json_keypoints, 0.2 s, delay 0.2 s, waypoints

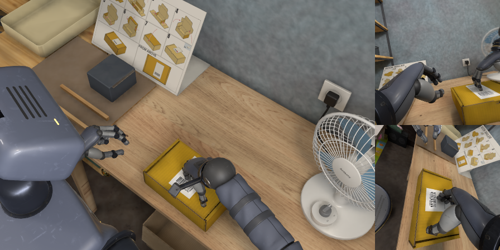R 411 -61 89, -4 -9 -100, 45 89 -10, 81, tips 15 -1 125, 21 94 125, 3 96 125, -12 95 122, -28 95 107. L 353 154 155, 67 -49 -56, -69 -15 -71, 16, tips 15 -31 124, 24 -62 125, 6 -62 125, -10 -40 66, -21 -39 60. Base. Camera -30 -393 1116, 46 38 -80, 64 -77 1
{"right": {"points": [416.2, -50.1, 208.0, 388.6, -105.7, 93.6, 433.7, -15.8, 83.6], "thumb": [14.7, -0.9, 124.5], "index": [20.9, 94.5, 125.2], "middle": [3.5, 95.9, 124.8], "ring": [-12.5, 95.3, 122.0], "little": [-27.6, 94.9, 107.1]}, "left": {"points": [272.4, 213.2, 221.5, 340.1, 151.7, 141.8, 365.4, 157.0, 167.5], "thumb": [15.2, -30.7, 124.4], "index": [24.3, -62.3, 125.2], "middle": [6.3, -62.1, 124.9], "ring": [-9.8, -39.9, 66.1], "little": [-21.4, -38.7, 59.5]}, "base": [0.0, 0.0, 0.000]}

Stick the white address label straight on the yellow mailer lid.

{"right": {"points": [401.5, -49.9, 216.9, 372.5, -105.3, 102.7, 418.6, -16.3, 92.3], "thumb": [14.8, -0.8, 124.5], "middle": [4.4, 93.9, 125.4], "ring": [-12.5, 95.2, 122.0], "little": [-27.6, 95.5, 107.1]}, "left": {"points": [273.5, 240.7, 230.0, 341.3, 178.7, 150.6, 366.5, 184.0, 176.5], "thumb": [15.7, -30.7, 124.0], "index": [24.3, -62.3, 125.1], "middle": [6.3, -62.2, 124.9], "ring": [-9.9, -40.8, 66.0], "little": [-21.2, -38.6, 59.5]}}
